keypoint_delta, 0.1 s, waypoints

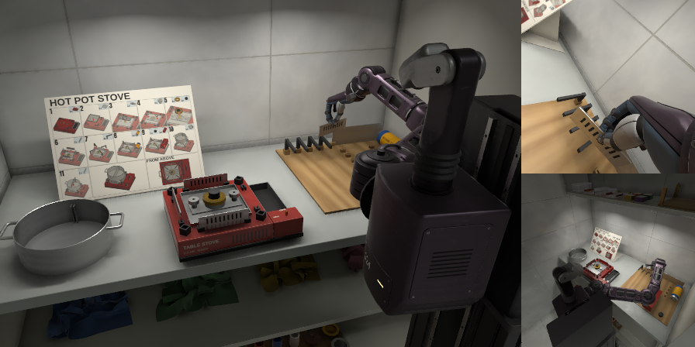R 235 498 1290, -6 99 8, -68 -10 72, 0, tips 13 33 105, 19 46 105, 6 44 106, -9 35 47, -18 34 43. Base. Camera 643, 0 47 88, 100 -1 0

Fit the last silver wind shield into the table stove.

R452489458503500495491499494t501511496i499497499m499494497r500500500l500500500 B500500500
